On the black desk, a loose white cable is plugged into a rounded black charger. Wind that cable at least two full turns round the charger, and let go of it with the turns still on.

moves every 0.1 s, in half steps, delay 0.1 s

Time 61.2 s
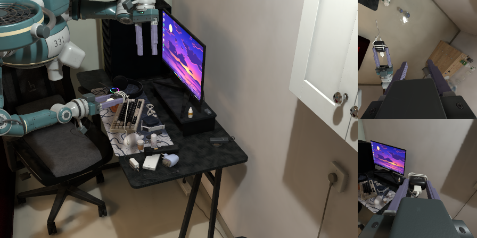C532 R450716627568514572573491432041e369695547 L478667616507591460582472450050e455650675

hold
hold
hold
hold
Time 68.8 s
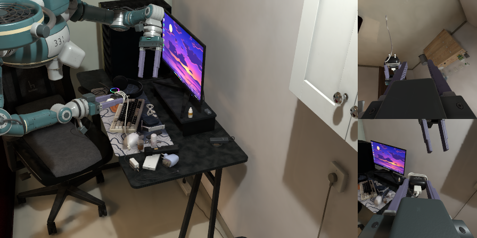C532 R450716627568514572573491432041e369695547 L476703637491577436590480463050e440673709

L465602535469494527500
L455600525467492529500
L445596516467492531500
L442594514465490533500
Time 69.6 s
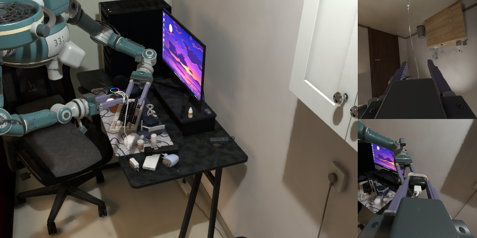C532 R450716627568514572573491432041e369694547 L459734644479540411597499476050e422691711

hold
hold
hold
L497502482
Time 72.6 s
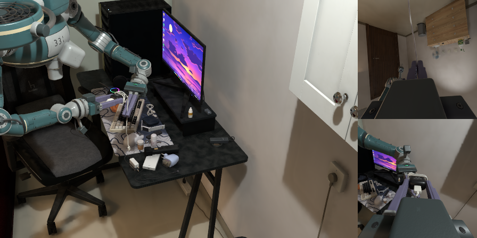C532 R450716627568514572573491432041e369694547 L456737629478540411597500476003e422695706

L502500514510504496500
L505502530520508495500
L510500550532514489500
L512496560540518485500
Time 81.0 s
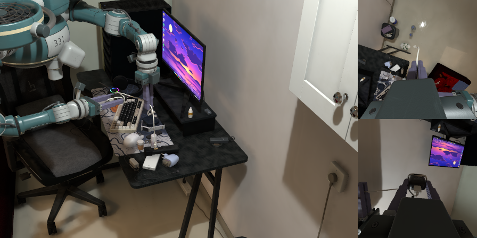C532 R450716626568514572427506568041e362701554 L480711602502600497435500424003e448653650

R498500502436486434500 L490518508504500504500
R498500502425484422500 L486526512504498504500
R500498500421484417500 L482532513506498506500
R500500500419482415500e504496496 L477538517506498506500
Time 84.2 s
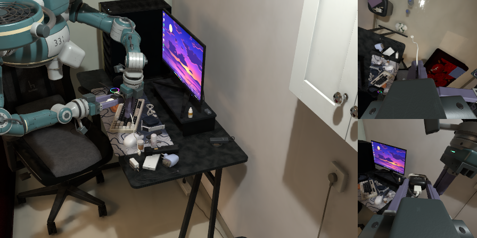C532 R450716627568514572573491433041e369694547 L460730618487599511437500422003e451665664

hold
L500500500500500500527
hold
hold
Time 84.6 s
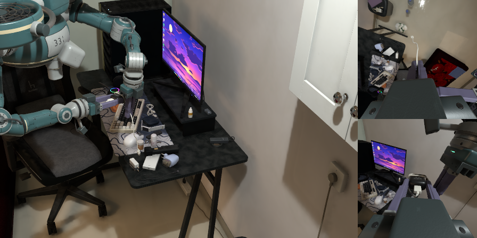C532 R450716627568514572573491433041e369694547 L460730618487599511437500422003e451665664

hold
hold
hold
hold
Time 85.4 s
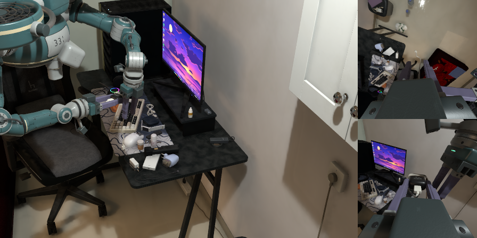C532 R450716627568514572573491433041e369694547 L460727618487599511437500422030e452664664

L512422494496504500500
L512418498490516498540
L508430508480536495540
L503450520470552495540
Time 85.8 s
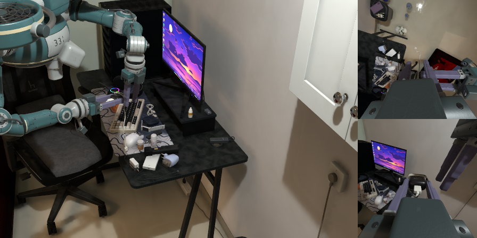C532 R450716626568514572573491433041e369694547 L462712618489599505428496430030e454657668

L501468526466558495540
L499478526466558495540e501498584
L497482524466558495500
L497484524466560495500
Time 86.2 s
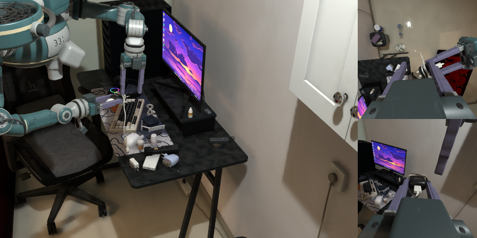C532 R450716627568514572573491433041e369694547 L462707623492598485407487466063e454657685

R500498500 L495488524466560495500
L493492524466560493500
L491498524466558493500
L489502524464560495500
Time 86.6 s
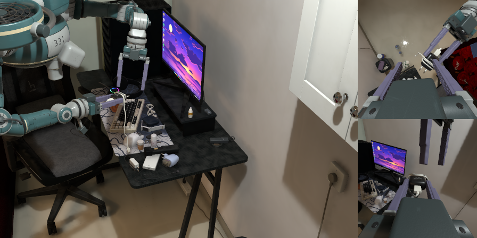C532 R450716627568514572573491433041e369694546 L461705627486593466401489509076e450659699

L487508524464560495500
L485512522466560493500
L483514521466560493500
L485512522468556495500
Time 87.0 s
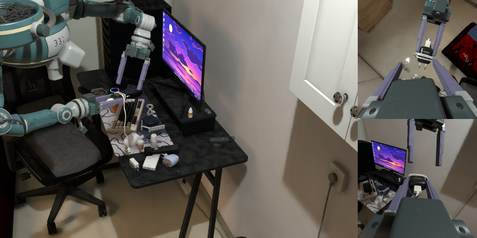C532 R450716626568514572573491433041e369694546 L458707632473584453413500550076e446663707

L487510518474544495500
L492506512482528495500
L496504506492514498500
hold
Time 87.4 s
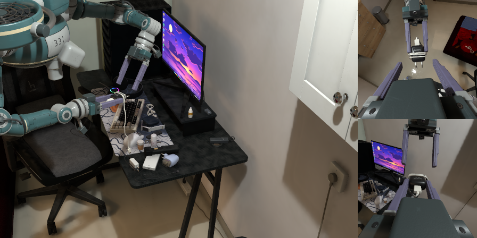C532 R450716627568514572573491433041e369694547 L456708635464578449426510567076e444665709

L500500500
L500500500500500500500
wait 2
L494510494
L488522486
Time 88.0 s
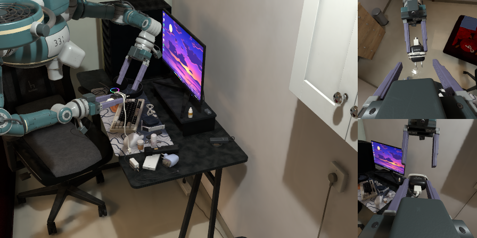C532 R450716627568514572573491433041e369694547 L456708635464578449427510567076e444666709

L483536477
L483540473
L483538475
L487528482
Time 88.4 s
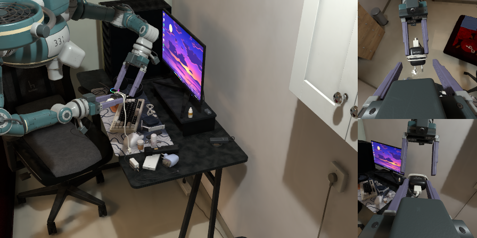C532 R450716627568514572573491433041e369694547 L453715630464578449427510567076e444669706

L492516490
hold
L500500500
L500500502500500500460
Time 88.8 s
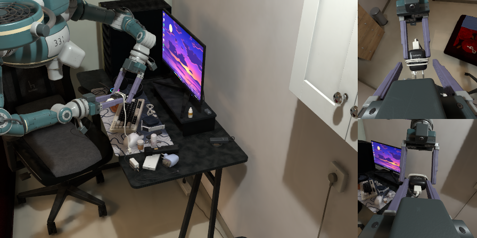C532 R450716627568514572573491433041e369694547 L452718628464578449427510567076e444670706

L500500500500500500460e502492502
L500500500500500500460
hold
L500500500500500500460
L500500500500500500460
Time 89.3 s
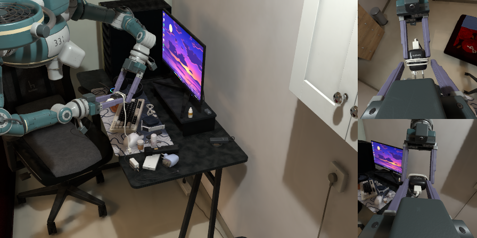C532 R450716626568514572573491433041e369694547 L452718628464578449427510567058e444669706

L502500500500500500490
L502500500500500500490
L502500500500500500490
L502498498500500500490
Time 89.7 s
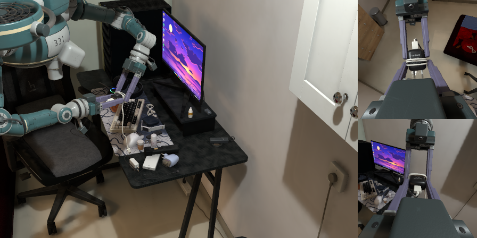C532 R450716626568514572573491433041e369694547 L452718628464578450427510568049e444669706

hold
hold
hold
hold
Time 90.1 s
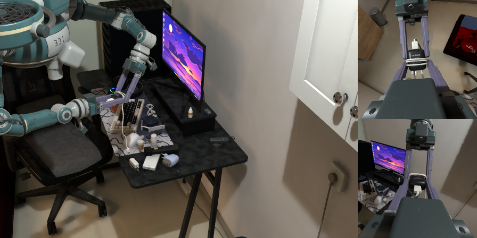C532 R450716626568514572573491433041e369694547 L452718628463578450427509568048e444669705

hold
R498500502500500500513
hold
hold
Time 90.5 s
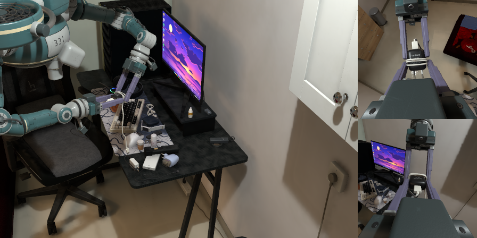C532 R450716626568514572573491432041e369694547 L452718628463578450428509568048e444669705

hold
L500500500
hold
hold
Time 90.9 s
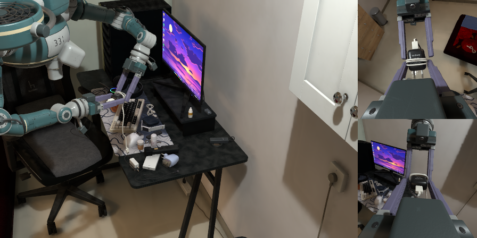C532 R450716627568514572573491433054e369694547 L452718628464578450427510568048e444669706

R498500496
R492500490
R483496479
R471494469
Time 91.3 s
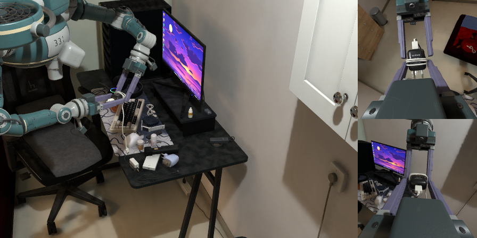C532 R449715625568514572573491433054e367693545 L452718628464578450427510568048e444669706

R459492459 L508502506500494500500
R448490446 L521504519500488500500
R446490444 L539500541502472500500
R452490448 L554490562502452502500
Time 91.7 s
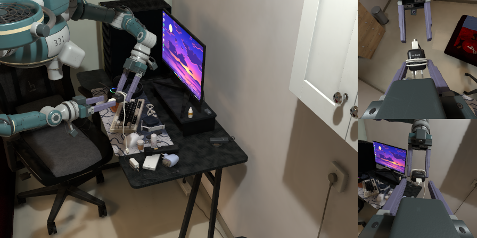C532 R440714616568515572573491433054e358686537 L454719631466578448423510564048e442668709

R467492467 L562480576504440502500
L561476580504436502500
L559474580504436502500
R500500500 L559474582504436502500
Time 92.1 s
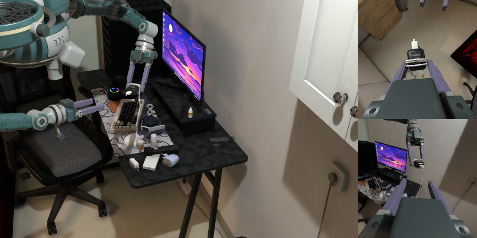C532 R434712610568514572573491433054e354682535 L466715646489579440404507528048e433661723

R500500500 L557474582504436504500
L557472582504436502500
L557472582504434502500
L555472584504434502500
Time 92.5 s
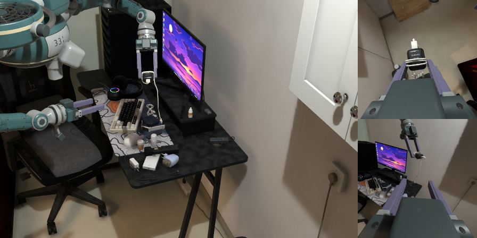C532 R434712610568514572573491433054e354682535 L477709662514581443401505484048e424652730

L555472584502434504500
L553474584502436504500
L555474584502436504500
L553474584502436502500
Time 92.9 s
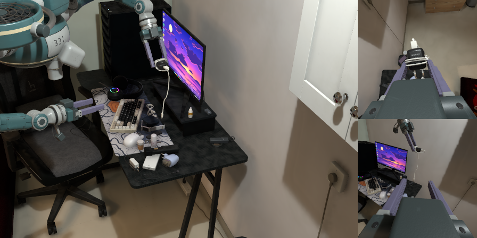C532 R434712610568514572573491433054e354682535 L488704679535582455418503443048e419646733

L551474586500434502500
L549474586500434504500
L547474584500434504500
L547474582500434504500
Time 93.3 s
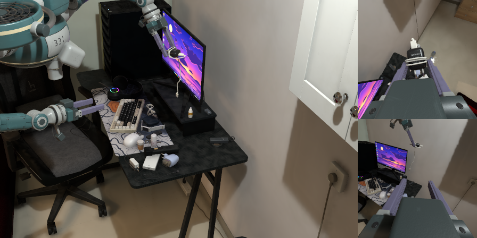C532 R434712610568514572573491433054e354682535 L498699696548584474451502413048e418645733

L547474582498434504500
L545474582498436504500
L545474584500434504500
L543474583500434504500
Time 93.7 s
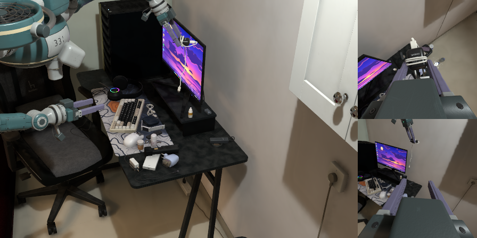C532 R434712610568514572573491433054e354682535 L507694712552585496494500400047e424649730

L540478573500442502500
L532480563500452502500e545508469
L524486547500464502500e537502471
L517486535500472502500
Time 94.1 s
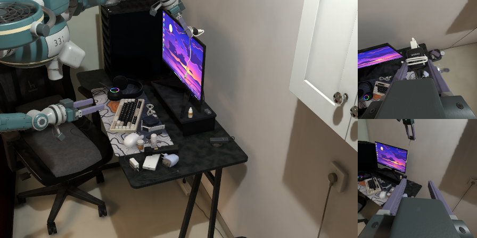C532 R434712610568514572573491433054e354682535 L514690726548587515531499405047e433652724

L509494518502482500500
L506496508
hold
hold
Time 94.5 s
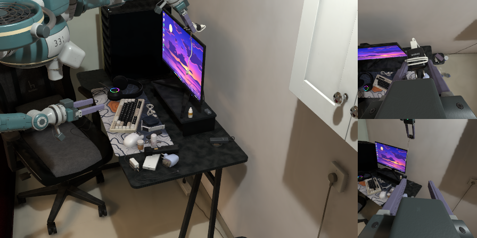C532 R434712610568514572573491433054e354682535 L516688730546586520541500409047e436653722

hold
hold
hold
hold
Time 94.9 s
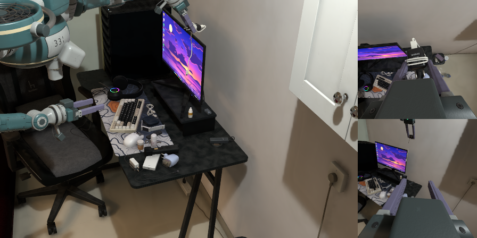C532 R434712610568514572573491433054e354682535 L516688730546586520541500409047e436653722

hold
hold
hold
hold
